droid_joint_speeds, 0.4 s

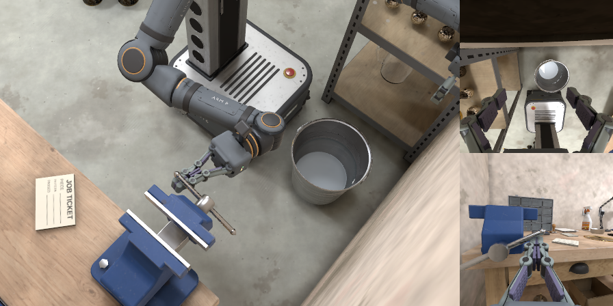R joints -7 53 107 -55 -112 80, 360 -623 932, -17 -95 25, -98 18 1, 0. L joints 49 -16 54 -11 -104 10, 622 74 714, 0 0 -100, 0 -100 0, 106. Torso joints 538. Camera 631 -816 1795, -26 32 -91, 75 66 2

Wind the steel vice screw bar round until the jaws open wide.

[0.98, -0.83, -0.73, -0.77, 0.75, -0.36, 1.00, 0.02, 0.00, -0.05, 0.00, 0.02, 0.01, 0.00, 0.000]
